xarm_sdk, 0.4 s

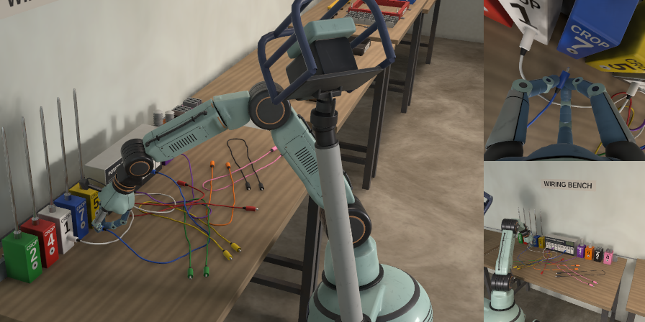R 575 211 50, 45 0 -89, -8 -100 -4, 5, tips 0 -17 146, 5 5 145, -5 6 141. Base. Camera -301 1491 1005, 32 -84 -45, -93 -37 3
arm.set_servo_cartesian([574.7, 211.1, 50.0, -177.6, -26.8, -5.7])
arm.set_gripper_position(32)
arm.move_thumb(0.0, -17.2, 145.5)
arm.move_index(5.0, 5.4, 145.3)
arm.move_middle(-4.7, 5.8, 141.5)
base.move(0.0, 0.0, 0.0)

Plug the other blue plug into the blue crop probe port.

arm.set_servo_cartesian([587.5, 212.8, 46.9, -179.4, -26.3, -1.9])
arm.set_gripper_position(69)
arm.move_thumb(0.0, 4.7, 133.3)
arm.move_index(-19.2, -11.6, 123.2)
arm.move_middle(12.9, -7.6, 126.9)
base.move(0.1, 0.0, 0.0)
